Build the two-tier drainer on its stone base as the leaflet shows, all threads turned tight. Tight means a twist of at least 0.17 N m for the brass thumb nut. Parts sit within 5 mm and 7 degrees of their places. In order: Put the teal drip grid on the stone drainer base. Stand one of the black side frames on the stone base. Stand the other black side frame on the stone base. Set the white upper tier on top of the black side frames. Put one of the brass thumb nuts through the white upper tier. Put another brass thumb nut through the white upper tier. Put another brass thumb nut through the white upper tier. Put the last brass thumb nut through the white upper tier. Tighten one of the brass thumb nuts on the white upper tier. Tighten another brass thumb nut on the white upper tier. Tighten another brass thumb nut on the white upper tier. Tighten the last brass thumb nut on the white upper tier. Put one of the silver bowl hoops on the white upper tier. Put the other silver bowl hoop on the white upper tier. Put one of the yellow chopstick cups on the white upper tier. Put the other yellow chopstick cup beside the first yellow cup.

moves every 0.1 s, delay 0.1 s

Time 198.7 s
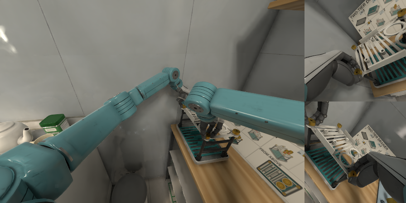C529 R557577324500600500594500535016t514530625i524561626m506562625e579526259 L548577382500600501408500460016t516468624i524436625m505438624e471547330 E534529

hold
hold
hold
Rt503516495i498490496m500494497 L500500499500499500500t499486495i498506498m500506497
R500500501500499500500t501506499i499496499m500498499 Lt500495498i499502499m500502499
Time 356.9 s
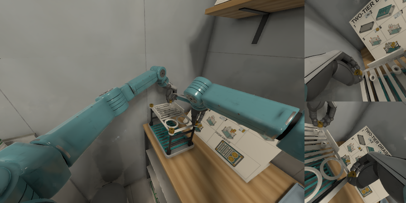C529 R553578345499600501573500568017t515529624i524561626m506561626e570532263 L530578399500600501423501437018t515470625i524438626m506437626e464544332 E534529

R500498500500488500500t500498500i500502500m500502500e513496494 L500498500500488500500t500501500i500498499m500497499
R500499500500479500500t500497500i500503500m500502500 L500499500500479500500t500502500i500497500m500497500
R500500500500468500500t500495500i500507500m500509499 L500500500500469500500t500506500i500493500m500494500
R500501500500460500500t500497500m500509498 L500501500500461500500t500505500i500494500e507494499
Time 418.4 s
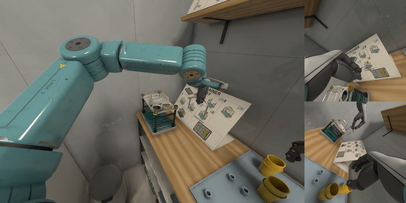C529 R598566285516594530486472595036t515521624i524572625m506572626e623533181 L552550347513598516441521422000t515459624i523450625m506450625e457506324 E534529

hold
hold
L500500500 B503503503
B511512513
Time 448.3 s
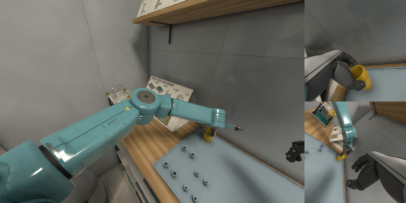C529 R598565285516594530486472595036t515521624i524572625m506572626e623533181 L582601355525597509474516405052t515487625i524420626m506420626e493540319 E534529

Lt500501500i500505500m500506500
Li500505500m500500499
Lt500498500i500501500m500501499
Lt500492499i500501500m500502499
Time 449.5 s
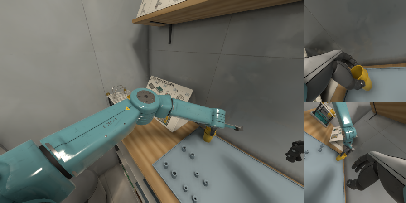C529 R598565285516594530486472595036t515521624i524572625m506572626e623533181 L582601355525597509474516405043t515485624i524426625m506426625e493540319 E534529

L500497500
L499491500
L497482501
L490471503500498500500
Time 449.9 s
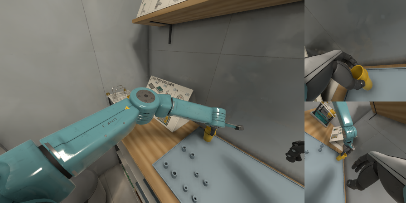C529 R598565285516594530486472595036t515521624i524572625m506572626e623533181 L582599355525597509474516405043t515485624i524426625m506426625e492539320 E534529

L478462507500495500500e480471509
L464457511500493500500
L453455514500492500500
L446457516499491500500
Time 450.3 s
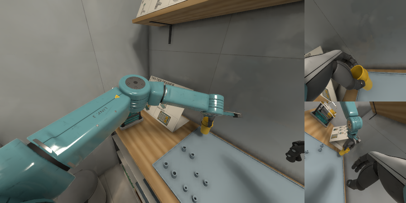C529 R598565285515594530486472595036t515521624i524572625m506572626e623533181 L573584358524596511480516403043t515485624i524426625m506426625e484529323 E534529

L443460518499490501500e452475510
L441464518499490501500e451477507
L439468519500490501500e449480503
L436471519500490500500
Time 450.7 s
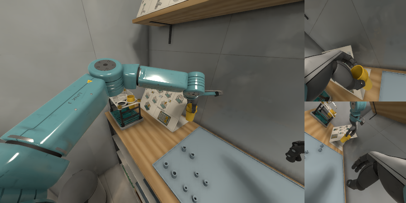C529 R598566285515594530486472595036t515521624i524572625m506572626e623533181 L550567365523596513493515401043t515485624i524426625m506426625e464519328 E534529

L435475520500491500500
L435478520499491501500
L434481521499490501500e452497493
L434484520500490501500
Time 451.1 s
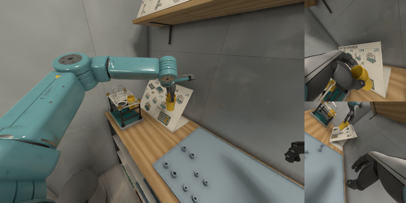C529 R598566285515594530486472595036t515521624i524572625m506572626e623533181 L522557374521596516507515401043t515485624i524426625m506426625e441516328 E534529

L433487520500490500500
L432490521500490500500
L432493521500490500500e460510487
L432497521500490501500
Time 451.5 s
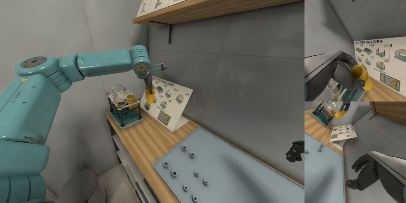C529 R598565285515594530486472595036t515521624i524572625m506572626e623533181 L497550381519596519519515403043t515485624i524426625m506426625e421518324 E534529

L432500521500491501500
L434505521500491501500t501488498m500506499
L438510519500491500500
L450514515500492500500
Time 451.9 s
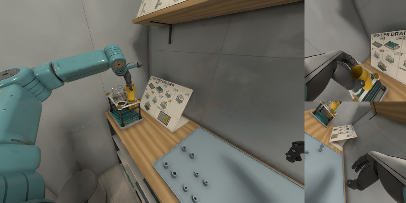C529 R598565285515594530486472595036t515521624i524572625m506572626e623533181 L464550391515596521534515407043t515485624i524426625m506426625e406525318 E534529

L468517510
L485515505500498501500
L495510502
L500505500
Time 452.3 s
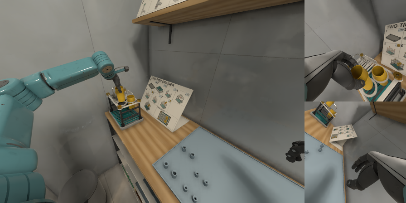C529 R598565285516594530486472595036t515521624i524572625m506572626e623533181 L449557396514597522541515410043t516484624i524426625m506426625e400531314 E534529

hold
hold
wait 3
L501500500500499501500
L502502500499499502500
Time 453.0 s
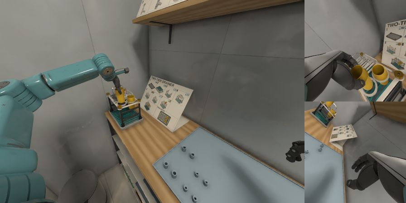C529 R598565285516594530486472595036t515521624i524572625m506572626e623533181 L449558396513597522541515410043t516484624i524426625m506426625e399531314 E534529

L502508500
L501513500499500501500e501499500
L500517500
L500518500
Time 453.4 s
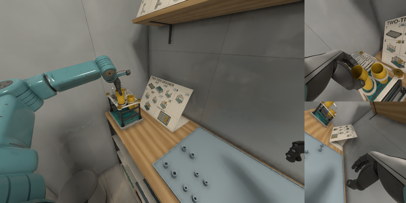C529 R598565285516594530486472595036t515521624i524572625m506572626e623533181 L449561396511597521541515410043t516484624i524426625m506426625e400531315 E534529

L499521500
L500521500
L500520500
L500519500
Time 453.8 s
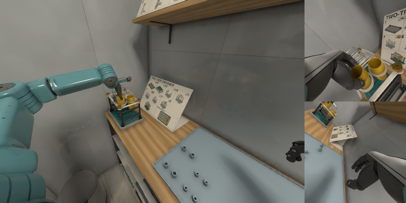C529 R598565285516594530486472595036t515521624i524572625m506572626e623533181 L449569396511597521541515410043t516484624i524426625m506426625e399533315 E534529

L500515500
L500509500
L500504500
hold
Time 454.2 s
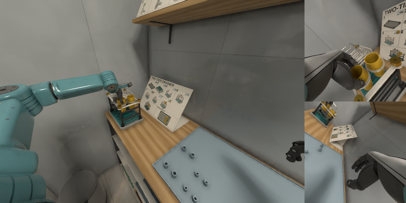C529 R598565285516594530486472595036t515521624i524572625m506572626e623533181 L449575396511597521541515410043t516484624i524426625m506426625e399535315 E534529

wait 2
Lt500494500i500502500m500504499
Lt499500500i500501500m500501500
Lt500501500i500499500m500499500
Lt500501500i500498500m500498500
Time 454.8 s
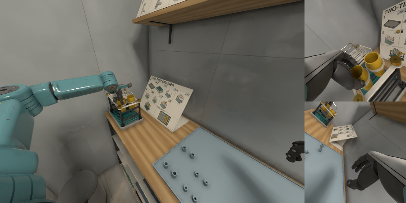C529 R598565285516594530486472595036t515521624i524572625m506572626e623533181 L449576396511597521541515410045t516485624i524426625m506425625e399535315 E534529

Lt500501500i500497500m500497500
Lt500502500i500497500m500497500
Lt500507500i500491500m500491500
Lt500506500
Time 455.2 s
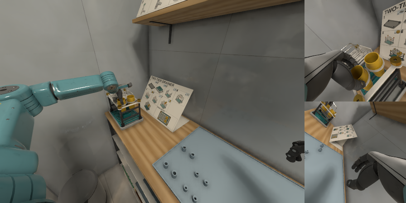C529 R598565285516594530486472595036t515521624i524572625m506572626e623533181 L449576396511597521541515410049t515487624i524423625m507422625e399535315 E534529

Lt500504500
hold
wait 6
L500499500
L500497500
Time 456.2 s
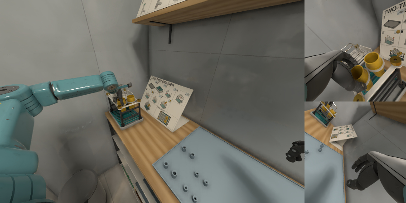C529 R598565285516594530486472595036t515521624i524572625m506572626e623533181 L449576396511597521541515410062t515492624i524415625m507414625e399535315 E534529

L500490499
L500480499500500501500
L504473495501504503500
L511470488504511505500
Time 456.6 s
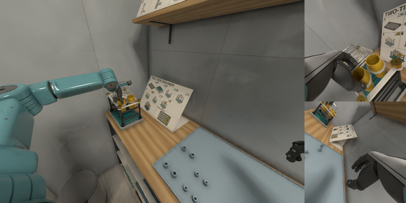C529 R598565285516594530486472595036t515521624i524572625m506572626e623533181 L449571396510597521541515410063t515492624i524415625m507414625e399534315 E534529

L520471478506519508500
L528472469507527511500
L534474462507534512500
L537475458506537511500
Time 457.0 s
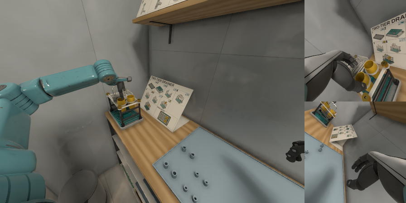C529 R598565285516594530486472595036t515521624i524572625m506572626e623533181 L457559387506596527515526404063t515492624i524415625m507414625e397534312 E534529

L538479457505537510500
L537483459505535508500e496498494
L529489467504528506500e496497495
L517495480503517503500
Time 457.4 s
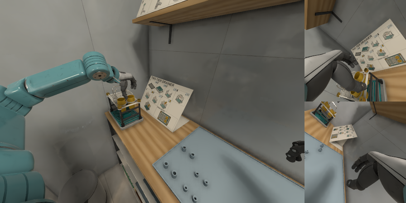C529 R598565285516594530486472595036t515521624i524572625m506572626e623533181 L473550370507594532461532414063t515492624i524415625m507414625e394534310 E534529

L508499491501508501500
hold
hold
hold
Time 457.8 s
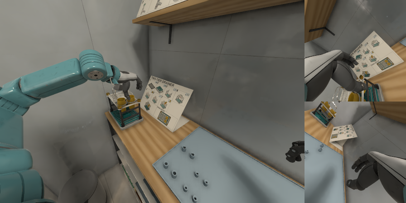C529 R598566285516594530486472595036t515521624i524572625m506572626e623533181 L478548365509594534446533422063t515492624i524415625m507414625e393534309 E534529

hold
hold
hold
hold
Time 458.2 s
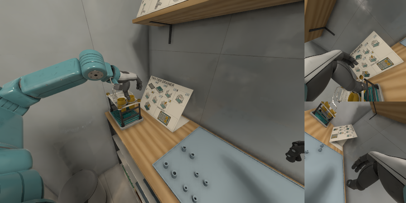C529 R598566285516594530486472595036t515521624i524572625m506572626e623533181 L478548365509594534447533422063t515492624i524415625m507414625e393534309 E534529

hold
hold
hold
hold
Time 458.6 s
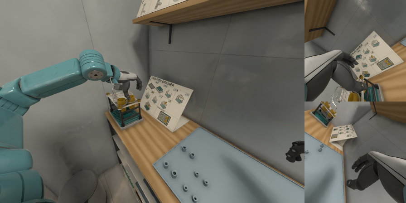C529 R598565285516594530486472595036t515521624i524572625m506572626e623533181 L478548365509594534447533422063t515492624i524415625m507414625e393534309 E534529

done
